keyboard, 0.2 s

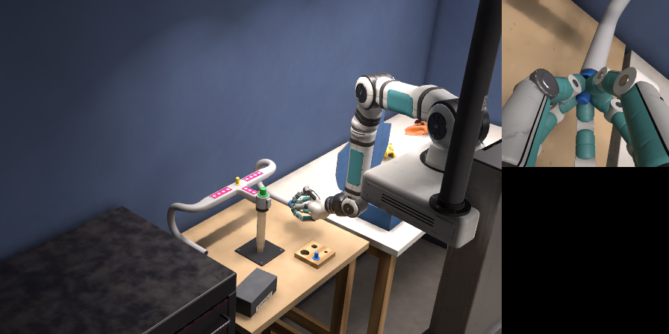R 202 1173 1898, -70 41 59, 71 28 65, 8, tips 0 -12 147, 12 -4 144, 7 9 145, -7 10 146, -13 -5 146. Base. Camera 1251, 2 47 88, 100 -4 0

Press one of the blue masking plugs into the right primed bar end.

> a5 w3 x8
